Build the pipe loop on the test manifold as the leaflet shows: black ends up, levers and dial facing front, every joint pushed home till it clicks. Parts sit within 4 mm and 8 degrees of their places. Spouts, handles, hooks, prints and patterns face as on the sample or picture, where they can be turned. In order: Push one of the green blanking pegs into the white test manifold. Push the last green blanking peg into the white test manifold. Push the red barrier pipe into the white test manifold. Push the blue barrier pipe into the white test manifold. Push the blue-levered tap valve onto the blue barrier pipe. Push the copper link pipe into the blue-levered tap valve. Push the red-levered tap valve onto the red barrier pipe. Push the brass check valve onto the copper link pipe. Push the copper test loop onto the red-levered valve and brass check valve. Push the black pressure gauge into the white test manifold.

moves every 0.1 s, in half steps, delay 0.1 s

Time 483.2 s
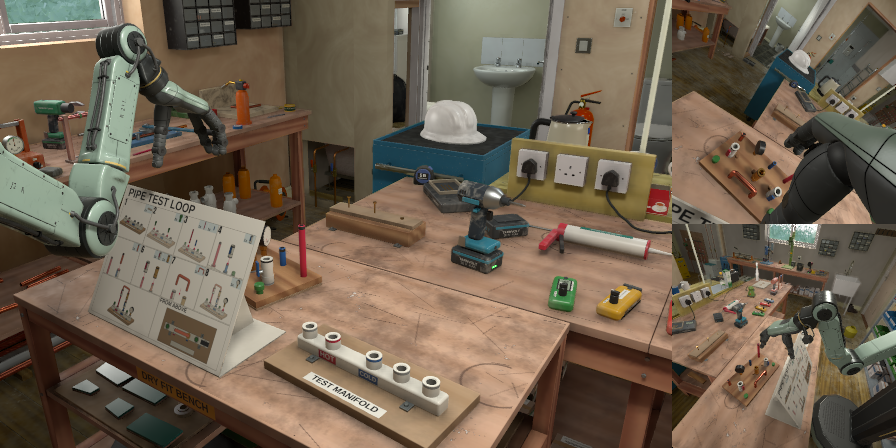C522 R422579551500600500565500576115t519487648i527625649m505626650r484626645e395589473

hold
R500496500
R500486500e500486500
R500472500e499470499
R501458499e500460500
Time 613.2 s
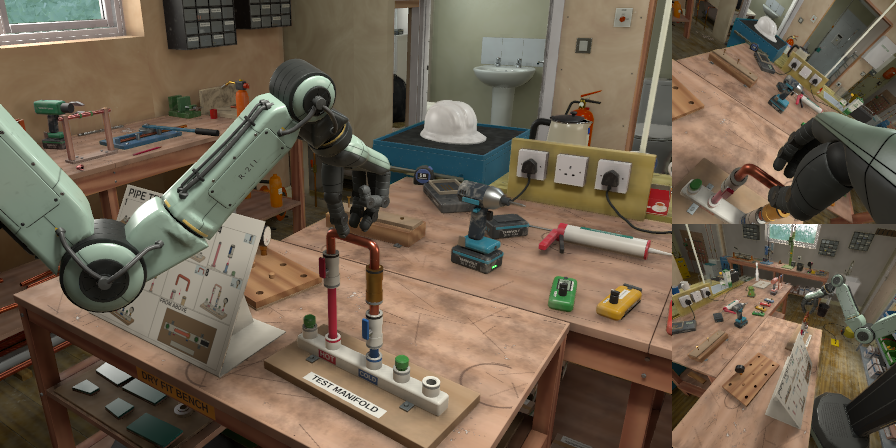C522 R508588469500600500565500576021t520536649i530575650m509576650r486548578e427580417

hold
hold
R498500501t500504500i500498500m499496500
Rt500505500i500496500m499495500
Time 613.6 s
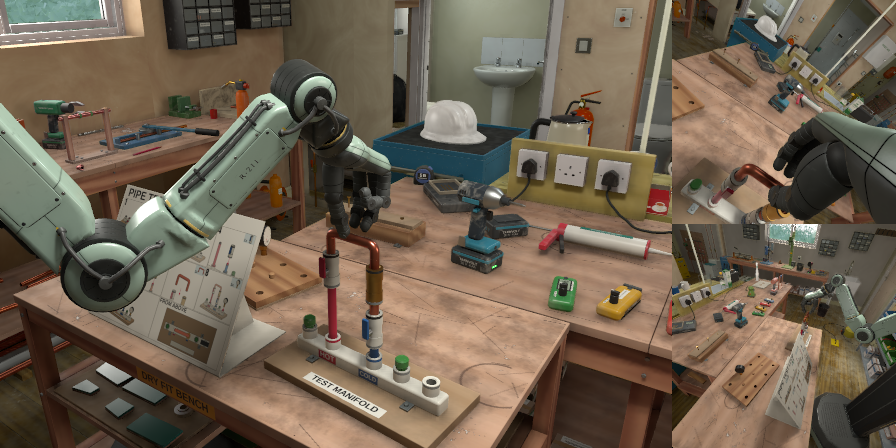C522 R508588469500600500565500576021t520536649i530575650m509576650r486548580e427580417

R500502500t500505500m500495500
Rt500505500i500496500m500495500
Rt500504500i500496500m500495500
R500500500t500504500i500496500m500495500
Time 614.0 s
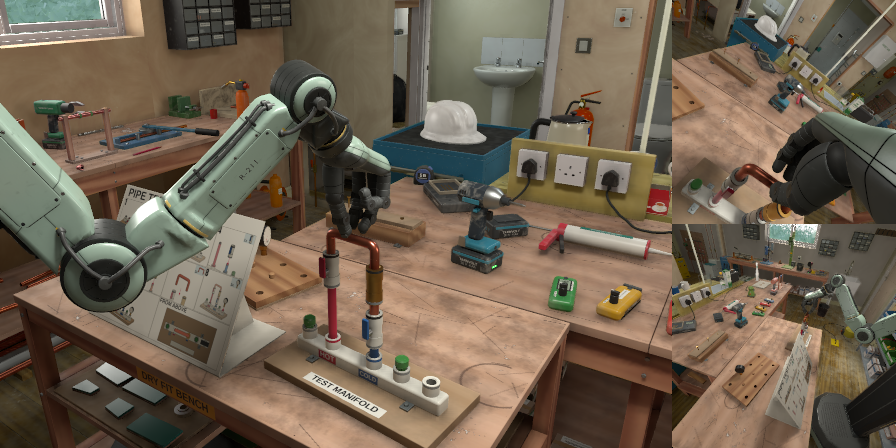C522 R508588469500600500565500576009t520542649i530571650m508570650r486548580e427580417

Rt500504500i500496500m500495500
Rt500505500i500496500m500495500
Rt500505500i500496500m500496500
Ri500495500
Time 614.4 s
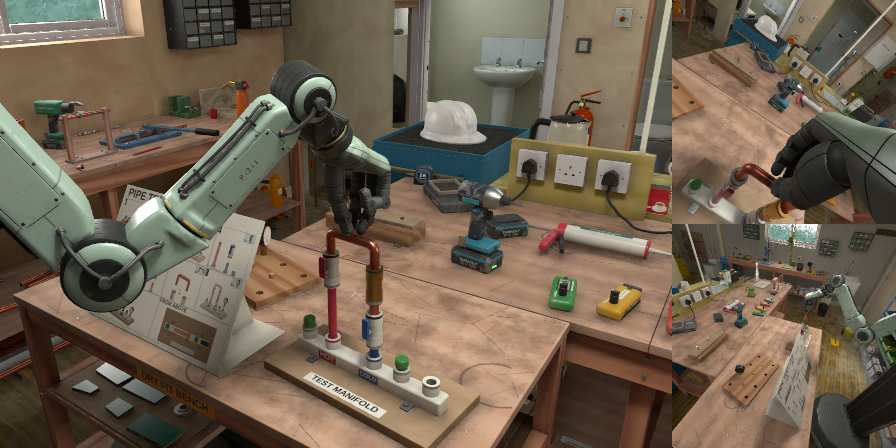C522 R508588469500600500565500576000t520547649i531566650m508564650r486548580e427580417

Rt500509497i499496499m500495498r500500499
Rt502522491i498490496m499489494r500500497
Rt502524490i497489495m499489494r500500496
Rt502518493i498492497m499492496
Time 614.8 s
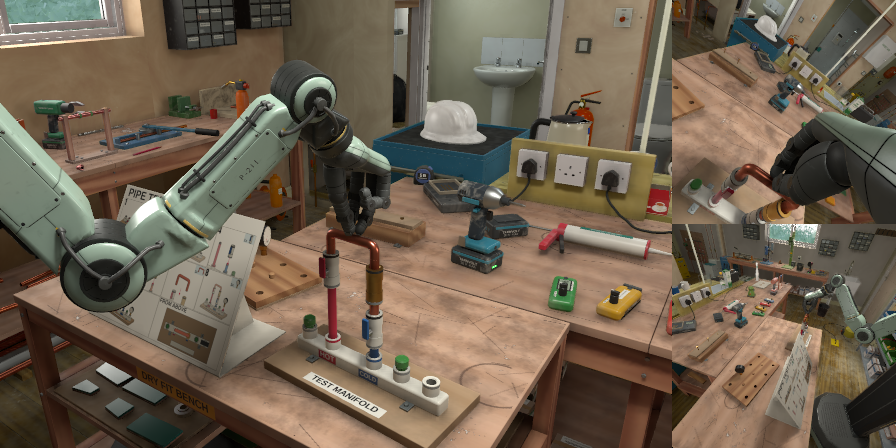C522 R508588469500600500565500576000t520552648i530562649m508561649r486548578e427580417

R500502500t501509497i499496499m499496498r500500497
R500504500t500500499i501500500m499500500r500500497
R500508500r500500497
R500514500r500501497
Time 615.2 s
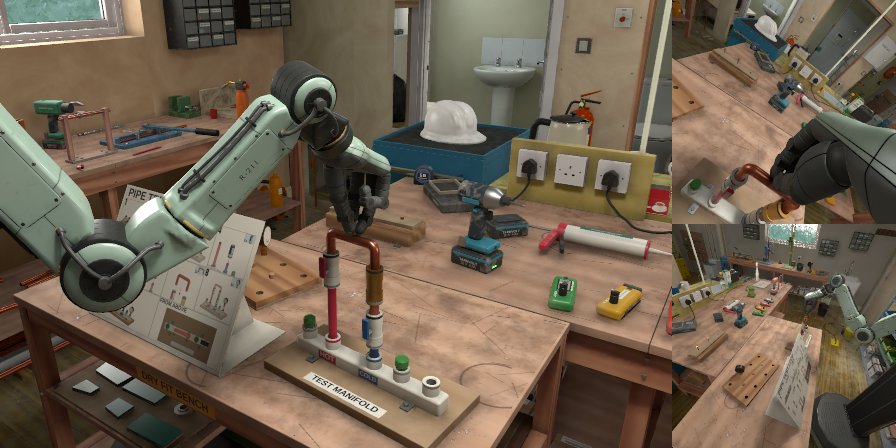C522 R508588469500600500565500576000t520551648i531563650m508561649r486548574e426580417

R499520498
R499528498t501509497i499497499m500499500r500501500
R499534498t501512496i498495498m500496499
R499542498t501507498i499498499m500498501r500500502
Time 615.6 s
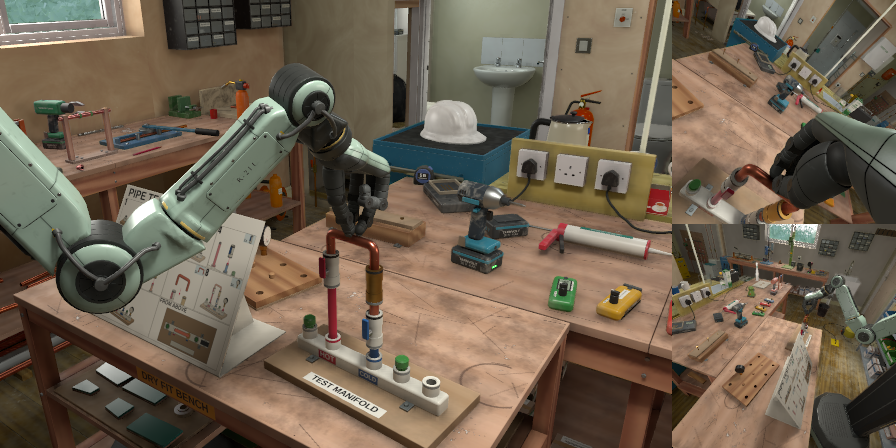C522 R508589469502600501565498576000t520550648i531562649m507560647r486550572e426581417

R500546500t500506499m500498501r500500502
Rr500499502
hold
hold
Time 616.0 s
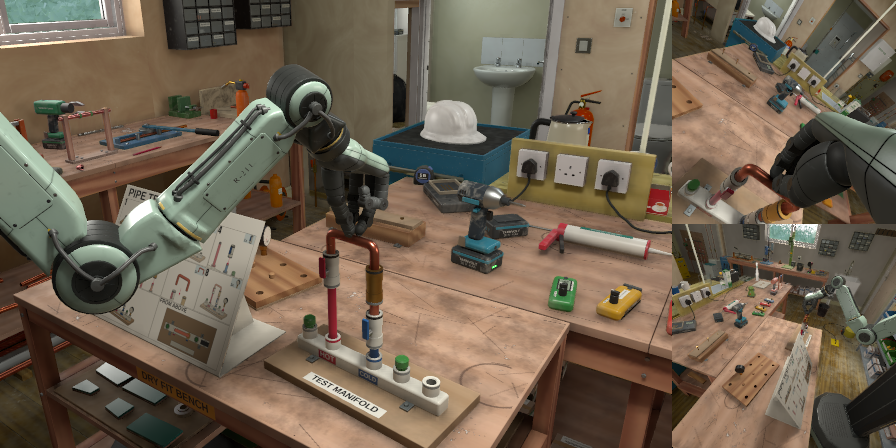C522 R508589469502600501565498576000t520550648i531562649m507560648r486549574e426581417

R499534498r500500501
R499520498t500500499i500502500m501503501r500500502
R499506498t500491500i501510501m501512502r500500504
R499496498t499485501i502513501m501515502r500500504
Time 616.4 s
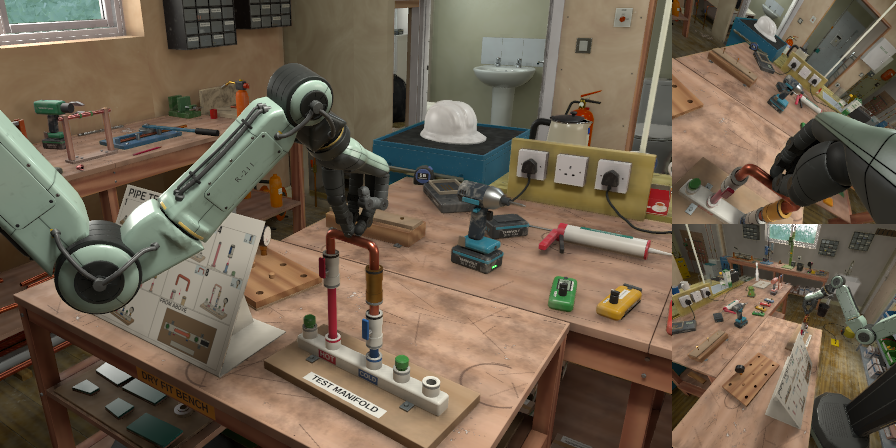C522 R508589469501600500565500576000t520550648i531564649m508560648r486549576e426581417

R499492498t499485501i500513500m500518502
Rm500510501
hold
hold
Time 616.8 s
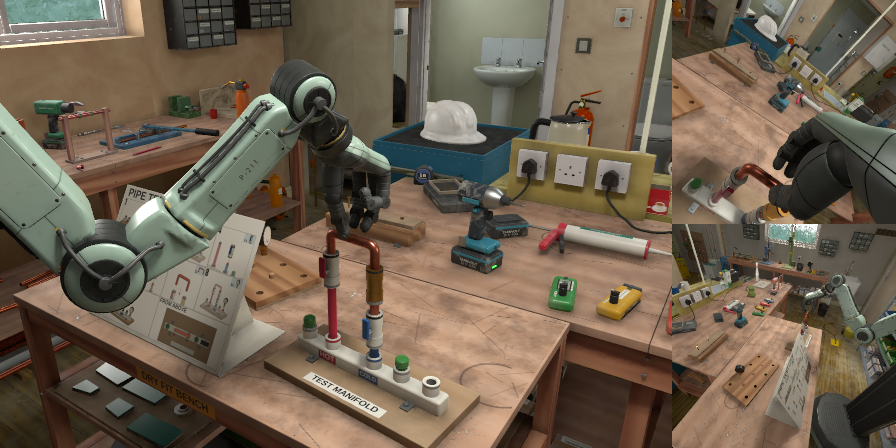C522 R508588468500600500565500576024t519535649i531578650m508578650r486549579e427581417

R501510502
R500518500m500499500
R498518501
R500516500
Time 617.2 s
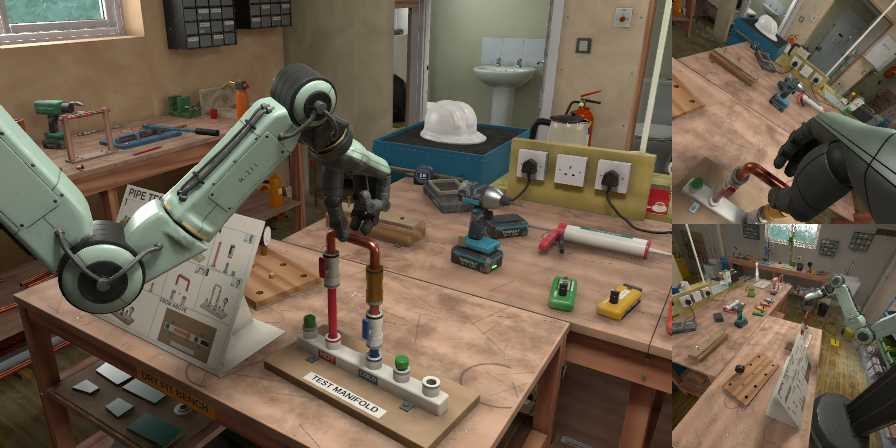C522 R508590469500600500565500576025t519534648i531578650m508578650r486549579e425581417

R500510500
hold
hold
Rt500501500m500498500
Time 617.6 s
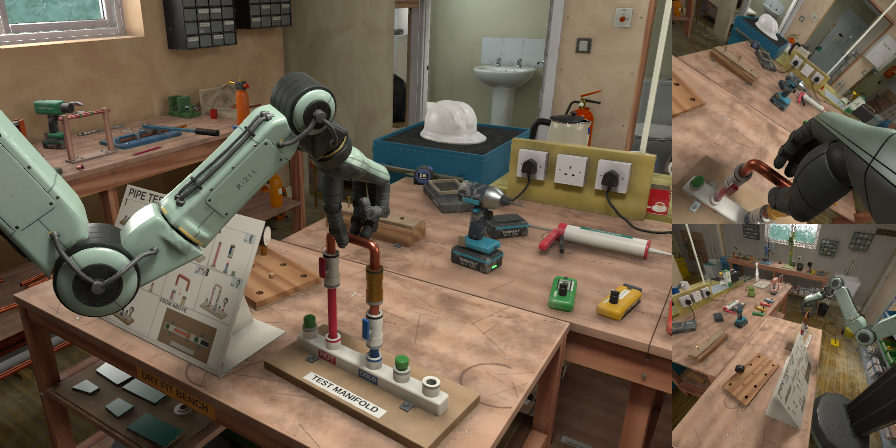C522 R508592469500600500565500576025t519534649i531578650m508578650r486549579e425582417

Rt500505500i500496500m500495500
Rm500495500
Rt500504500m500495500
Rt500504500i500496500m500495500
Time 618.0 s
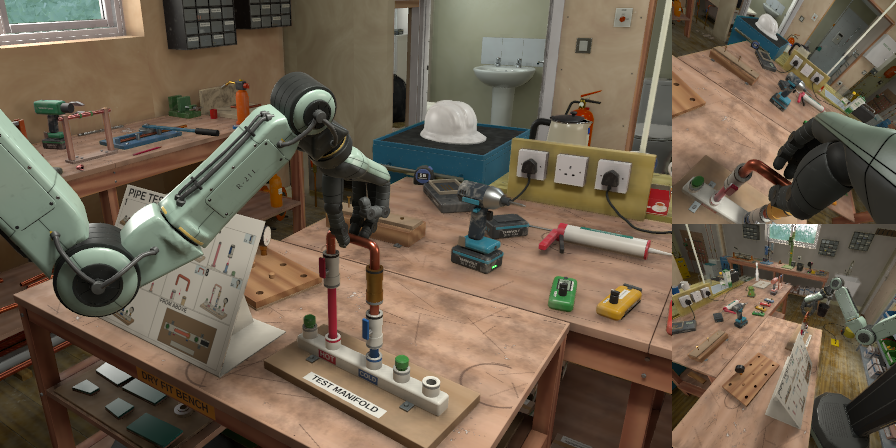C522 R508592469500600500565500576018t520538649i531576650m508574650r486549579e425582417

Rt500504500i500496500m500495500
Rt500499500i500496500m500500499
Ri500496500m500500499
Rt500502499i500501500m500498499
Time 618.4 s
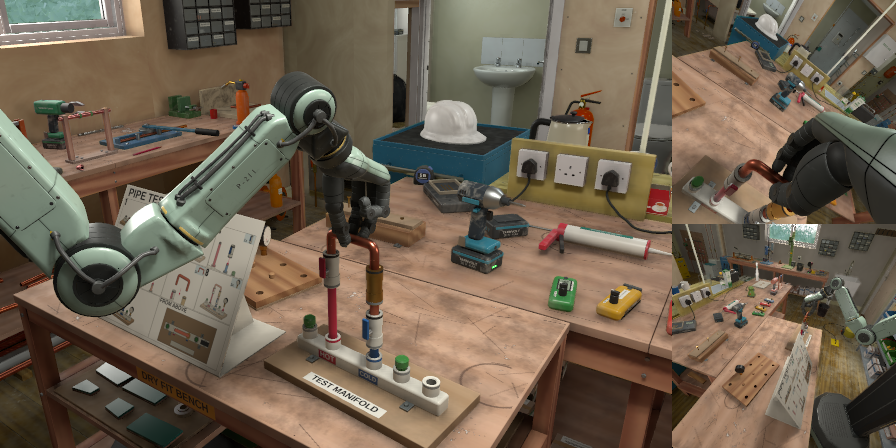C522 R508592469500600500565500576013t520539649i531571650m508571650r486549579e425582417

Rt501512497i499498499m499494498r500500499
Rt502520494i498494497m499490496r500500496
Rt502524492i498490496m499488495
Rr500500496
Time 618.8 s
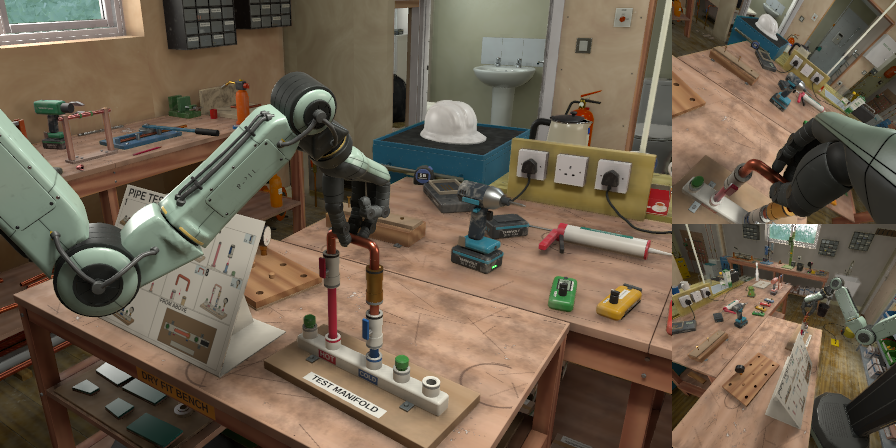C522 R508592469500600500565500576011t520541648i530571649m508570650r486549578e425582417

Rr500500497
Rm499488495r500500497
Rr500501497
hold
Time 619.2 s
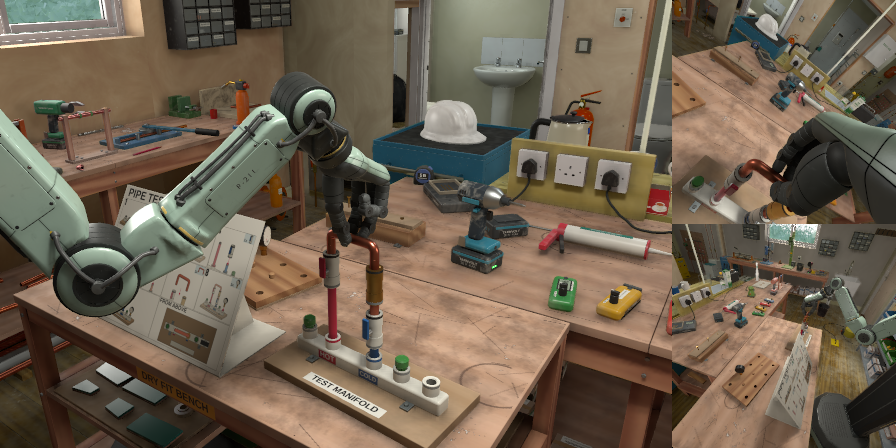C522 R508592469500600500565500576009t520541648i530570649m508570650r486549573e425582417

Rr500501497
R500494500
R500490500r500501497
R500492500
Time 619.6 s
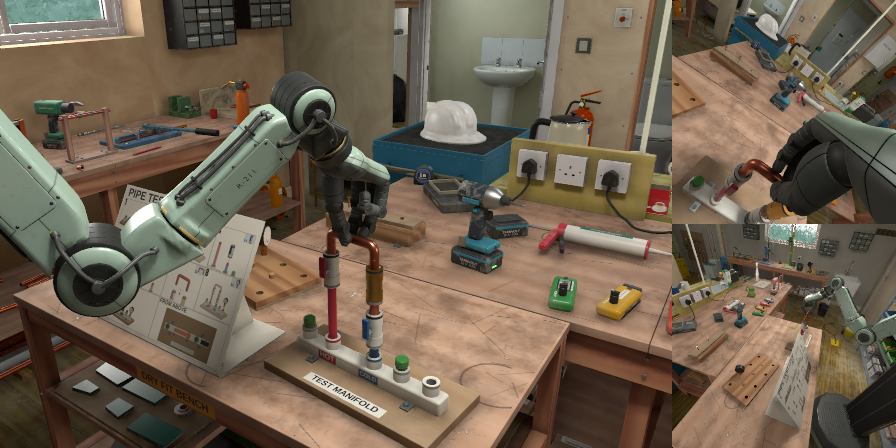C522 R508591469500600500565500576009t519541648i530570649m508570650r486550570e425581417

hold
hold
R500490500
R500480500
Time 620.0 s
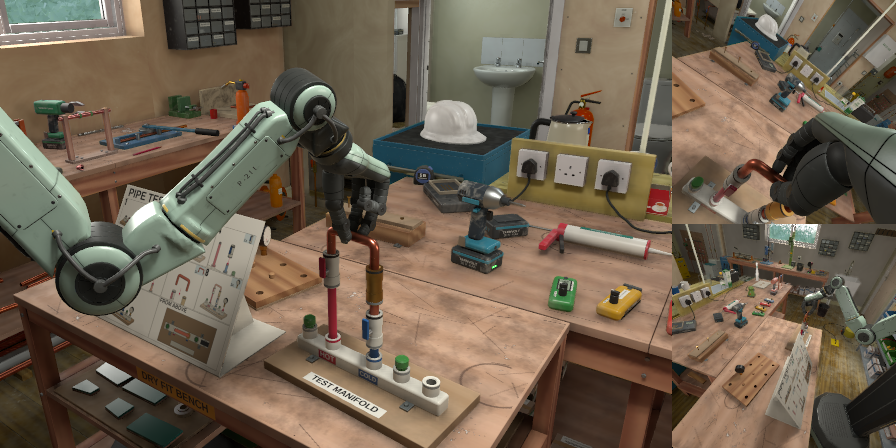C522 R508590469500600500565500576009t519541648i530570649m508570650r486551568e426581417

R506472503
R515472508
R529484516
R536496522
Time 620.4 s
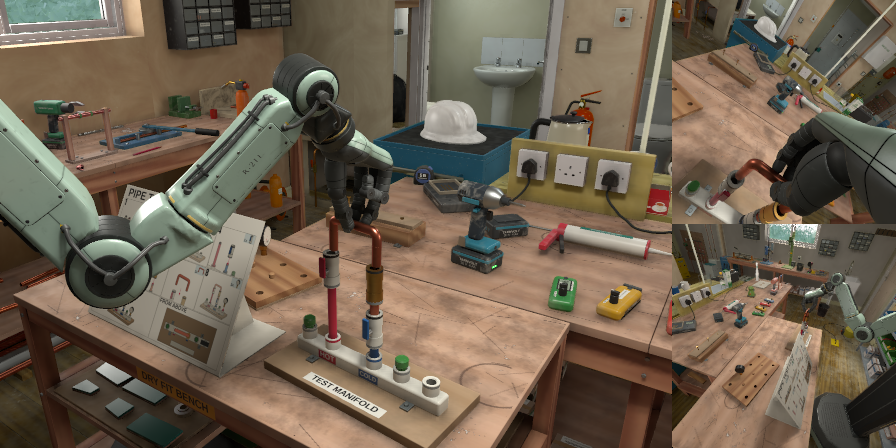C522 R510585470500600500565500576009t520541648i530570649m508569650r486551568e431578419

R532498517
R522500511
R510498506
Rt501522492i499491497m499487493r500501499
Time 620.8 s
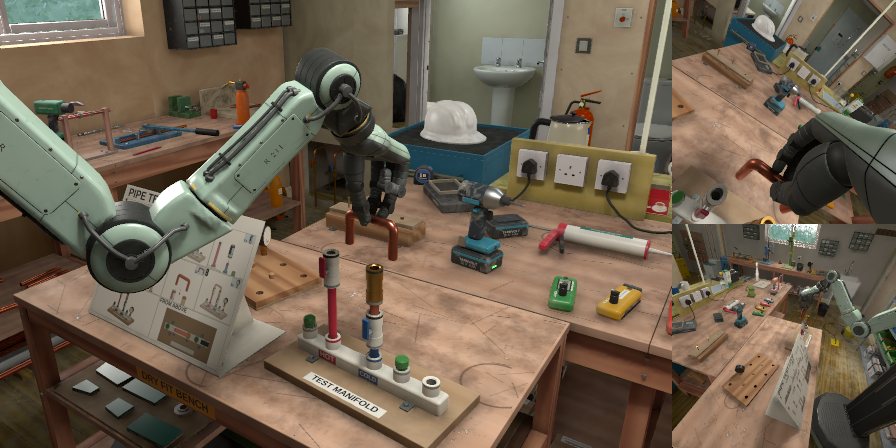C522 R516585473500600500565500576009t520541648i530570649m508569650r486551568e434575421

hold
hold
B501500500
B508500500
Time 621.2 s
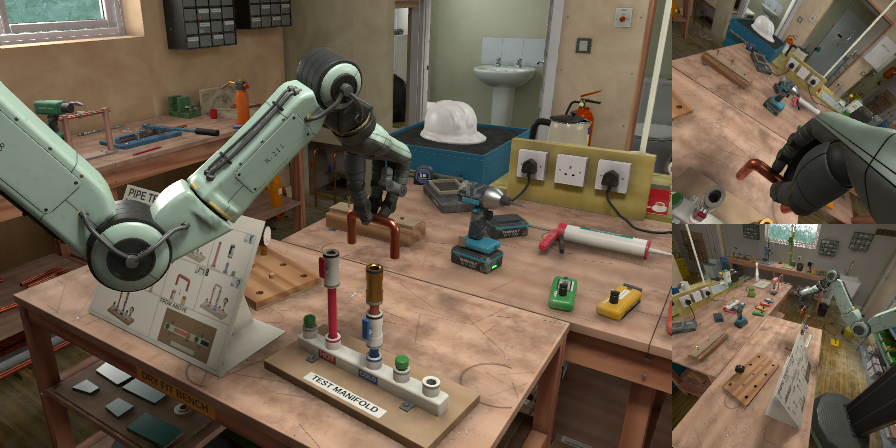C522 R516585473500600500565500576009t519541648i531570649m507569650r486552567e434575421

R500500500 B521500500
B535500500
B543500500
B546500500
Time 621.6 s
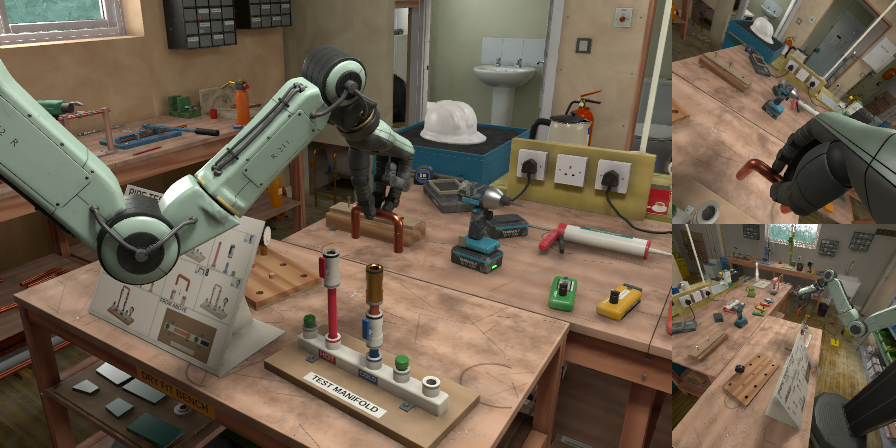C522 R520584483500600501565499576009t519541648i531570649m507569650r486552567e439575434

B541500500
B531500500
B517500500
hold
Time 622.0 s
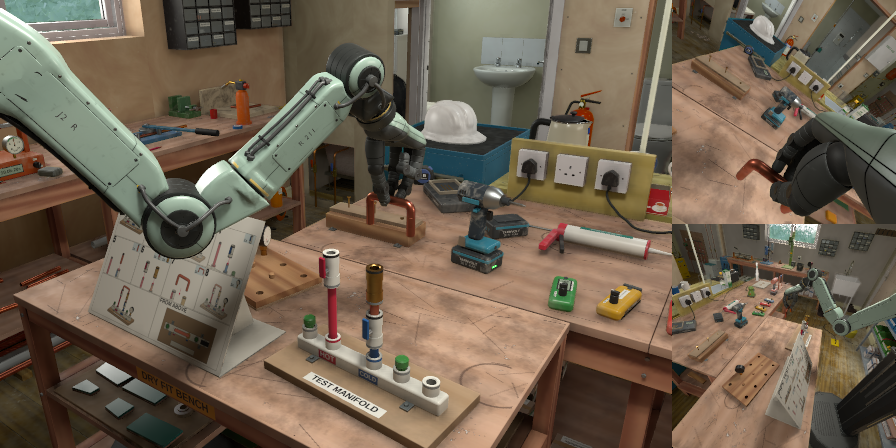C522 R527585500500600499565501576009t519541648i531570649m507569650r486552567e444575447

hold
hold
hold
hold
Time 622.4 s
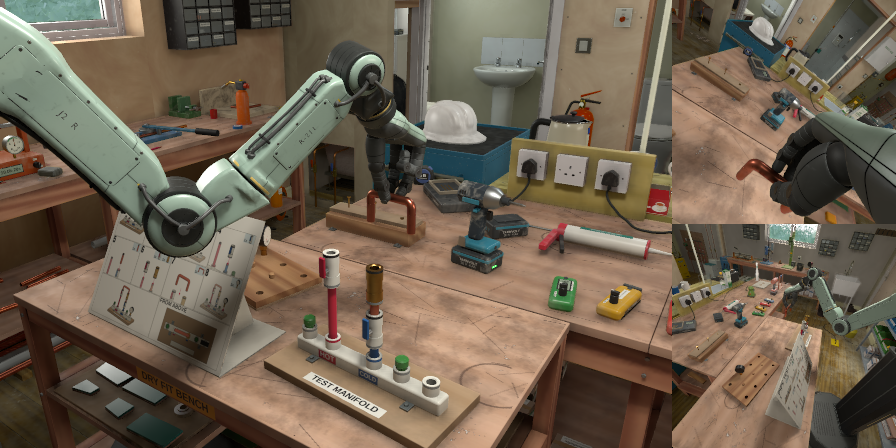C522 R526584499500600500565500576009t519541648i531570649m507569650r486552567e444575447

hold
hold
hold
hold
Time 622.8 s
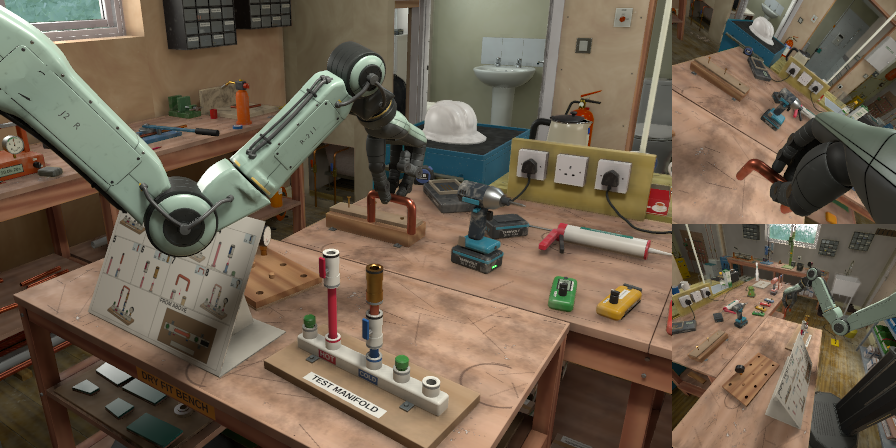C522 R526585500500600500565500576009t519541648i531570649m507569650r486552567e444575447

hold
R493496508500504500500
R484494513500510500500
R473502521500516500500
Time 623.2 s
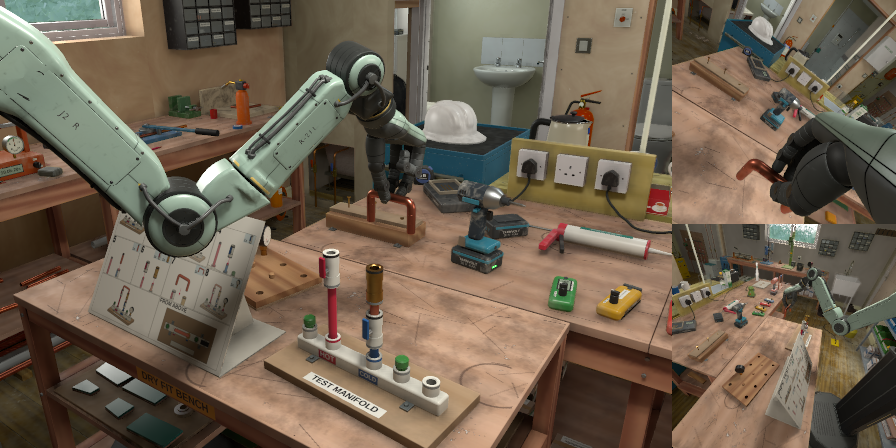C522 R525584500500600500567500574009t519541648i531570649m507569650r486552567e443576448

R464512530500522500500
R453524540500528500500
R446532549500532500500
R445536549499534498500t500521493
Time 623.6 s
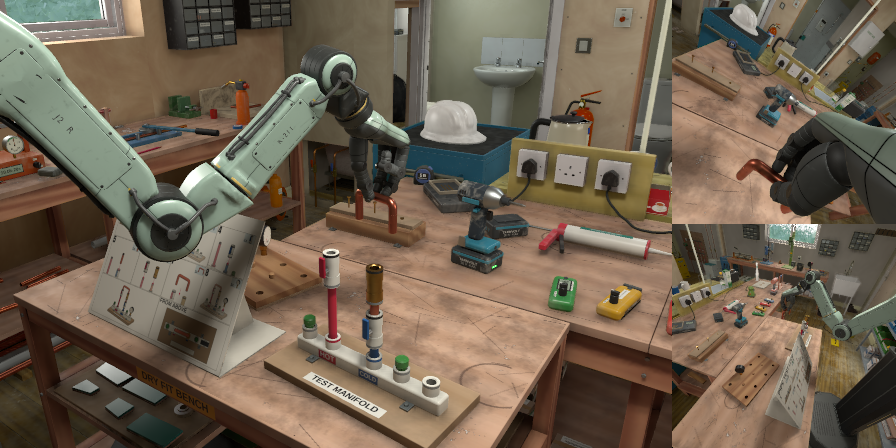C522 R516588508500600500580500560009t519541648i531570649m507569650r486552567e432580451

R445538549499536498500
R445538549500536500500
R444540548498534501500
R444540548500534500500
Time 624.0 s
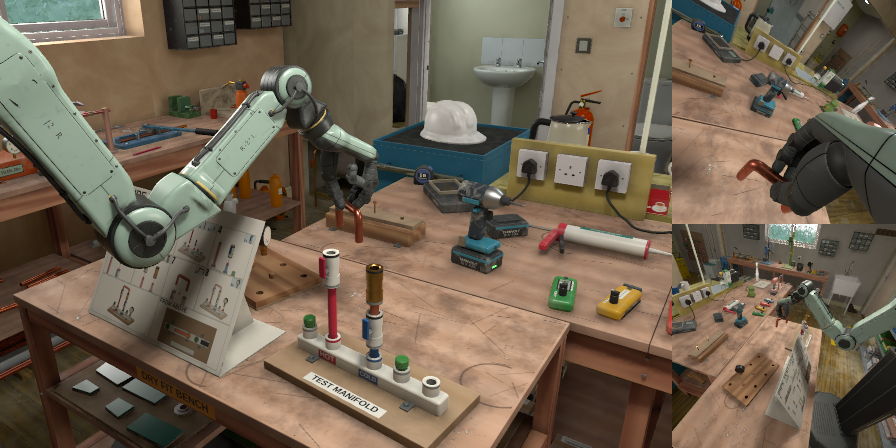C522 R506595518500600500592500539009t519541649i531570649m507569649r486552567e424583454

R445542549500536500500
R445542549500536500500
R445542549500534500500
R445544549501534502500
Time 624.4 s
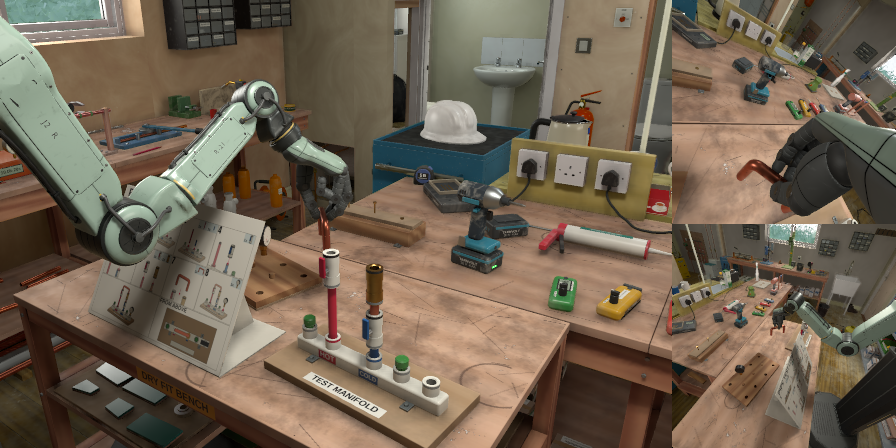C522 R492606530500600500600500509009t519541649i531570649m507569649r486552567e414584460

R446544549501534502500
R444544548500534500500
R445544549500536500500
R445546549500536500500
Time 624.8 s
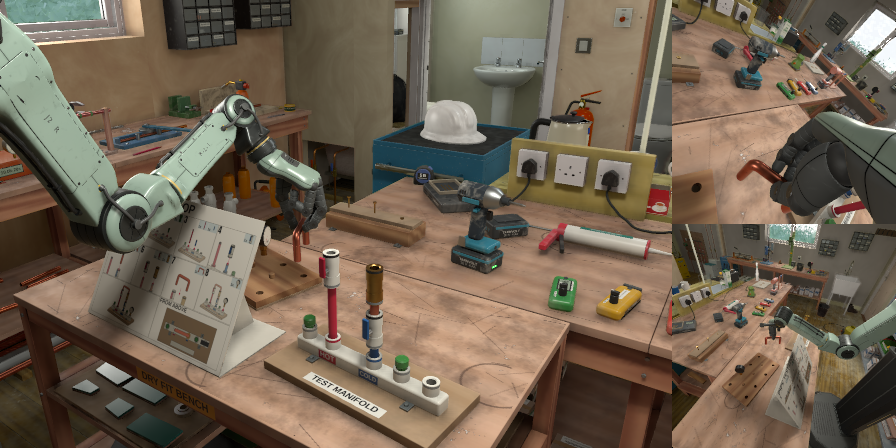C522 R479616541500600500598500482009t519541649i531570649m507569649r486552567e411581469

R444546548501534502500
R446548547501534502500
R449548545500534500500
R453546540500530500500
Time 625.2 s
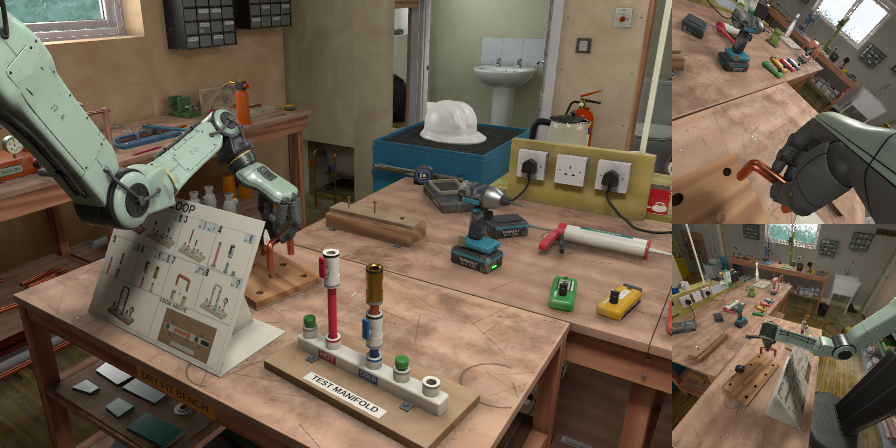C522 R467627551500600500590499456009t519541649i531570649m507569649r486552567e409574482

R461544534501524502500
R475536522501516502500
R488526511501508502500
R496516505
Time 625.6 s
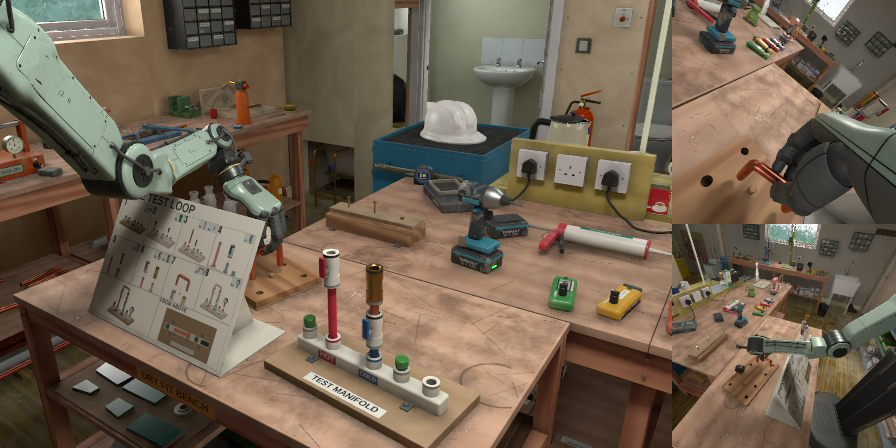C522 R460636558500600499581499442009t519541649i531570649m507569649r486552567e408568491

hold
hold
hold
R501506497
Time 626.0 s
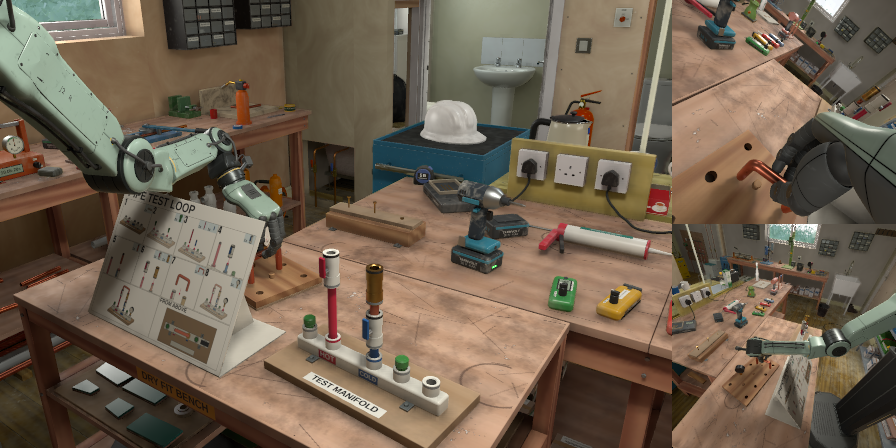C522 R459638558500600500581500442009t519541649i531570649m507569649r486552567e408567491

R502512499
R500512500
R500508500
R500506500
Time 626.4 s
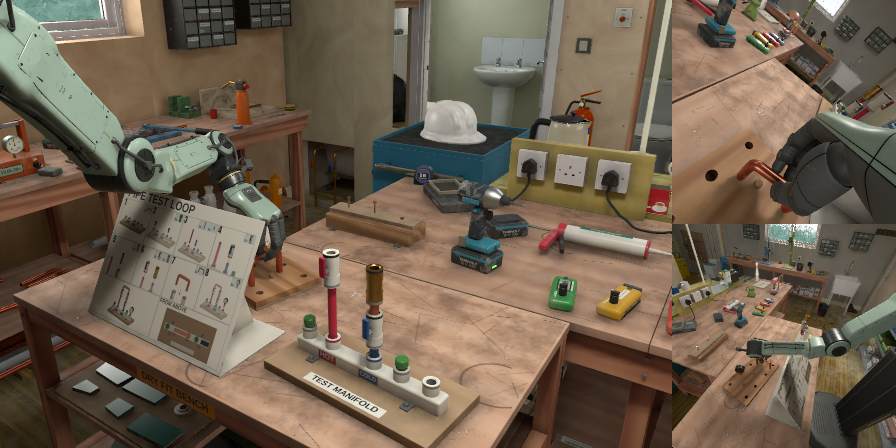C522 R459640558500600500581500442009t519541649i531570649m507569649r486552567e409567491

R500506500
hold
hold
Rt500511497i499496499m500493497
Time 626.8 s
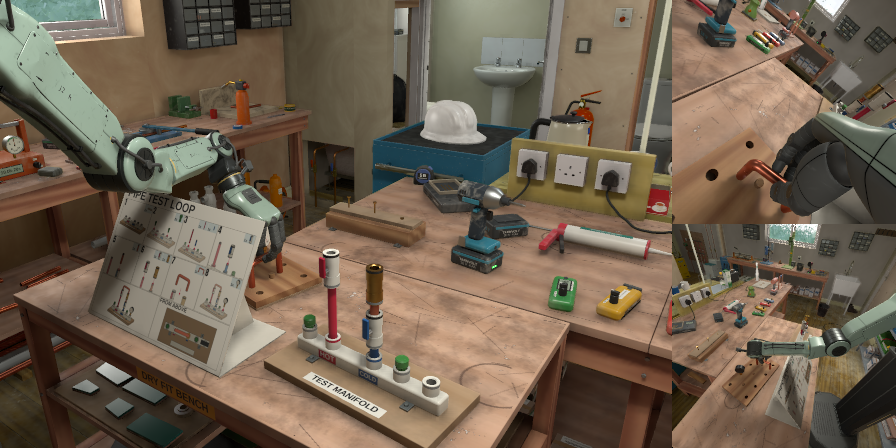C522 R459640558500600500581500442009t519541649i531570649m507569649r486552567e409567491

R500502500t501500500i500499500m500499500
Rt500499500i500501500m500501500
hold
Rt500500499i500502500m500501500
R500500500m500501500
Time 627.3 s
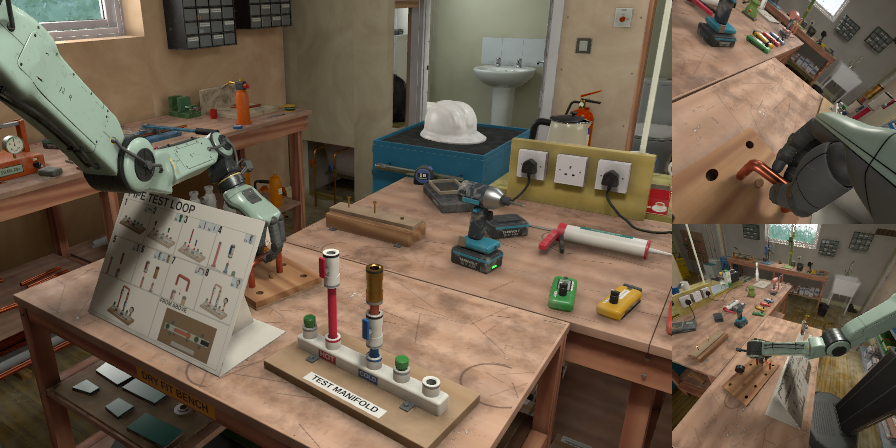C522 R459641558500600500581500442013t519538649i531571649m507570650r486552567e409567491

R500492500t500496500i500505500m500506500r500500501
R500480500t500491500i500509500m500511500r500498506
R500472500t500491500i500510500m500511500
R500470500500498500500i500506501m501507500r500499506
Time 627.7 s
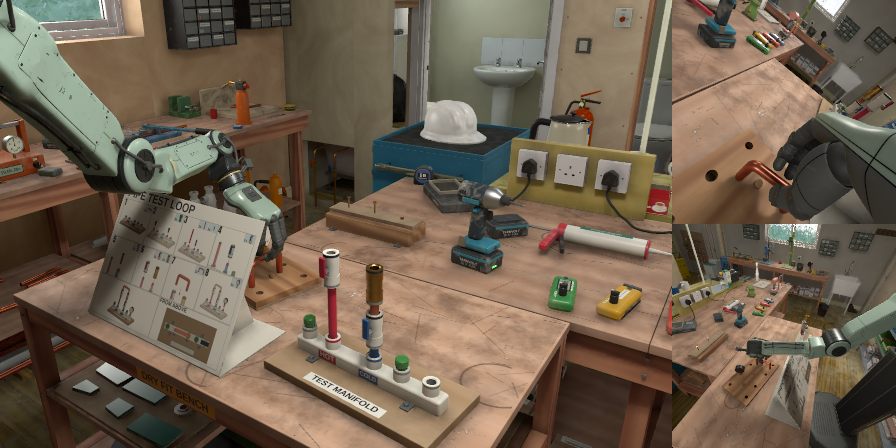C522 R459639558500600500581500442022t519535649i531576649m507576650r486551569e409568491

R499480498500480500500t500498500m501502500r500499506
R500494500500458500500r500499506
R500500500500438500500
R499500498500426500500
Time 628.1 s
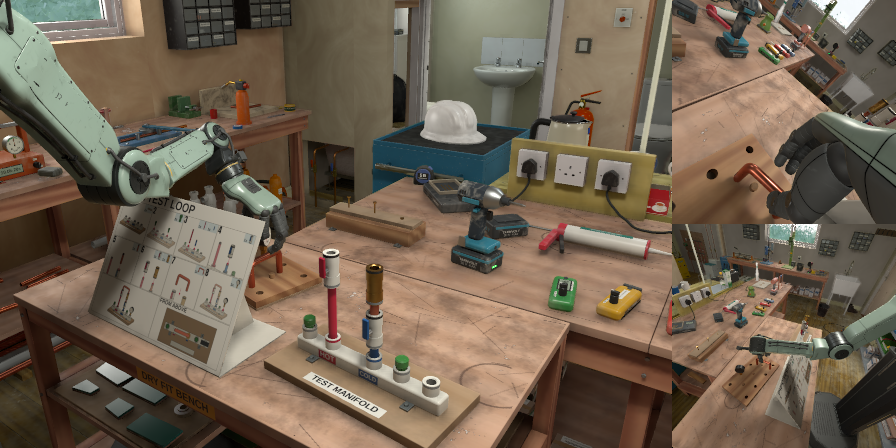C522 R459634558499600500592500462034t519529648i531582650m508583650r486549578e406575481

R499500498502422499500r500500501
R500500500502424499500
R500500500502426499500
R500502500502430499500
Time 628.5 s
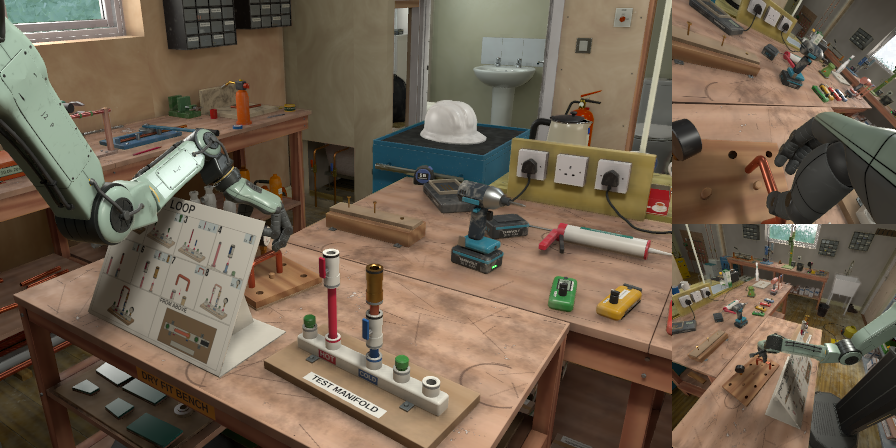C522 R459634558500600499599500512034t519529648i531582650m508583650r486549579e404583469

R502502499502436499500
R500500500501438502500
R500500500501440502500
R500500500503440501500
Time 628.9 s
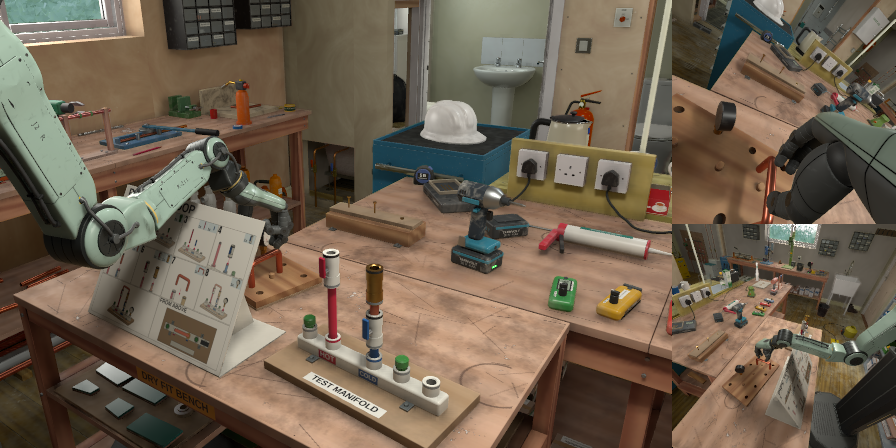C522 R459634558500600499577501564034t519529648i531582650m508582650r486549580e404587457

R500500500503442501500
R502500499501442502500
R502500499500442500500
R500502500500442500500
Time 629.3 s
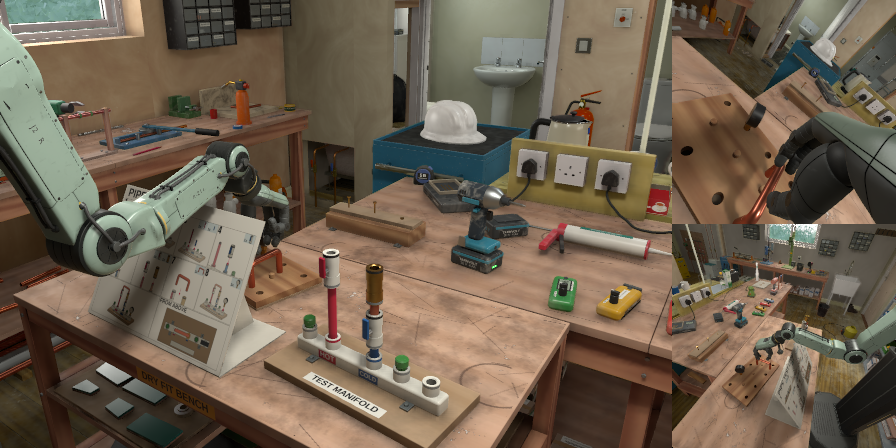C522 R459634558500600500545500589034t519529648i531582650m508582650r486549580e407587455

R500502500501442502500
R501500502501440502500
R501500502500438500500
R502500499498434501500
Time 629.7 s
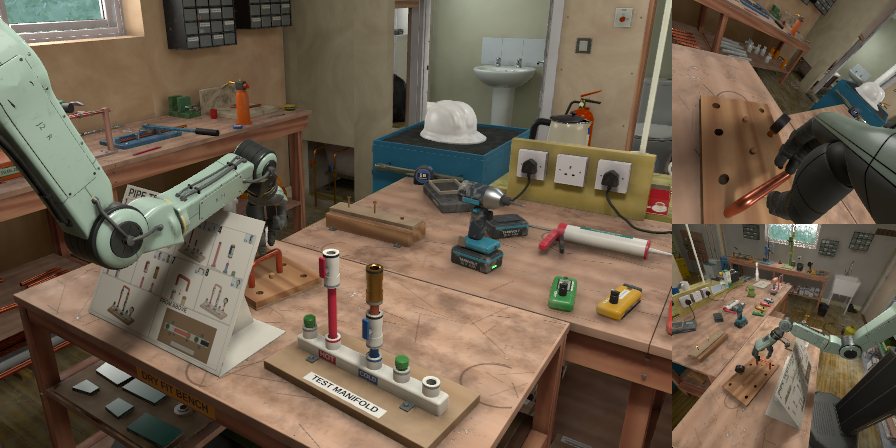C522 R459634558501600500495500600034t519529648i531582650m508582650r486549580e416584460

R502500499499432503500
R501498502499428503500
R500500500498424501500
R500498500498432501500
